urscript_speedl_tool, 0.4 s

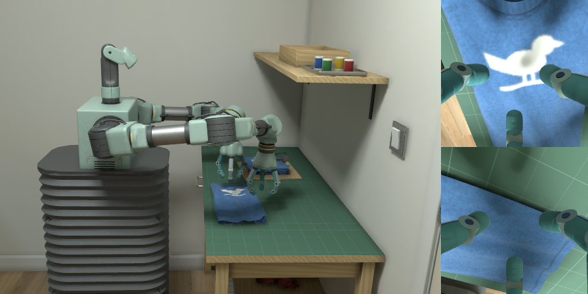R 168 592 1493, -5 100 -1, -6 -1 -100, 53, tips 0 -35 147, 30 17 147, -30 17 147. L 57 592 1636, -1 100 -2, 89 2 45, 54, tips 0 35 146, 31 -17 146, -30 -17 146. Base. Camera 672, 1 28 96, 100 -3 0

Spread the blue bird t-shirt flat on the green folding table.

speedl(in_tool([-0.003, -0.082, 0.010, 0.00, 0.02, -0.68]), a=5) # right
rq_move(160) # right
set_thumb([0.000, 0.000, 0.000]) # right
set_index([0.000, 0.000, 0.000]) # right
set_middle([0.000, 0.000, 0.000]) # right
speedl(in_tool([-0.038, -0.092, 0.014, -0.06, -0.03, -0.68]), a=5) # left
rq_move(158) # left
set_thumb([0.000, 0.000, 0.000]) # left
set_index([0.000, 0.000, 0.000]) # left
set_middle([0.000, 0.000, 0.000]) # left
set_base([0.000, 0.000, 0.000])
